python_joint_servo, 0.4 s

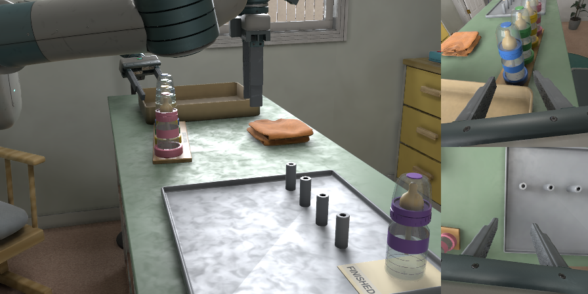R joints 97 44 -82 101 97 -102 68, 604 -248 211, 0 0 -100, -17 -99 0, 66. L joints 73 86 -91 104 150 -54 89, 498 376 99, 20 -85 -50, -97 -22 0, 76. Torso joints 610. Base. Camera 260 -1221 442, 26 91 -31, 96 -28 -2
right.servo_j([1.697, 0.760, -1.428, 1.756, 1.700, -1.777, 1.182])
right.gripper.move(0.066)
left.servo_j([1.273, 1.502, -1.587, 1.813, 2.612, -0.947, 1.557])
left.gripper.move(0.076)
torso.move(0.610)
base.move(0.000, 0.000, 0.000)

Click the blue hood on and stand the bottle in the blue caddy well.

right.servo_j([1.697, 0.760, -1.429, 1.755, 1.700, -1.778, 1.181])
left.servo_j([1.295, 1.534, -1.558, 1.788, 2.615, -1.023, 1.574])
